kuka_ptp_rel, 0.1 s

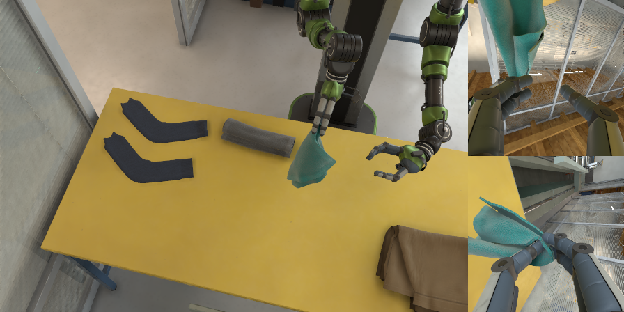R joints -21 12 118 -11 -109 23, 622 -102 1230, 88 -12 -47, 46 -6 88, 0, tips 0 -8 145, 12 3 147, -12 5 147. L joints 6 5 75 -69 33 -17, 636 86 1119, 41 -90 10, 91 41 -6, 40, tips 0 29 146, 12 -28 147, -12 -28 147. Torso joints 828. Base. Camera 1324 -147 2328, -45 -14 -88, -23 97 -3

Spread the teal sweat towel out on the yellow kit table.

R: PTP_REL {A1 -0.16, A2 -0.08, A3 0.20, A4 -0.07, A5 -0.14, A6 0.10}
L: PTP_REL {A1 0.25, A2 0.78, A3 -1.25, A4 -1.33, A5 2.47, A6 -0.36}
L: GRIP(40.2)
